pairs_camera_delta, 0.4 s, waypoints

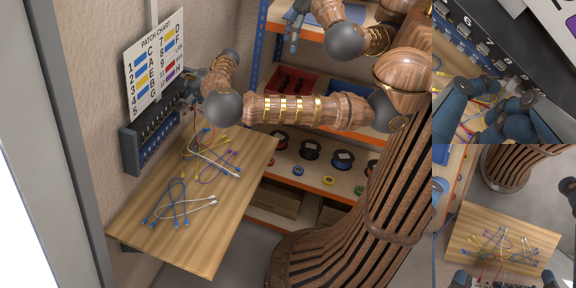R 349 -378 1455, 8 87 49, -71 40 -58, 195, tips 0 -110 179, 109 0 179, 0 109 179, -109 0 179. L -117 -174 1600, -57 44 69, -72 -67 -17, 0, tips 0 -21 148, 20 0 179, 0 25 104, -20 0 179. Base. Camera 1254, 5 -75 -66

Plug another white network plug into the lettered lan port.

R: position x=+0 y=+0 z=+0 thumb thumb_x=+0 thumb_y=+0 thumb_z=+0 index index_x=+0 index_y=+0 index_z=+0 middle middle_x=+0 middle_y=+0 middle_z=+0 ring ring_x=+0 ring_y=+0 ring_z=+0 | L: position x=+9 y=-5 z=-8 thumb thumb_x=+0 thumb_y=-5 thumb_z=-7 index index_x=+0 index_y=+0 index_z=+0 middle middle_x=+0 middle_y=+1 middle_z=+7 ring ring_x=-1 ring_y=+0 ring_z=+0 | base forward=+0 left=+0 turn_left=+0.0
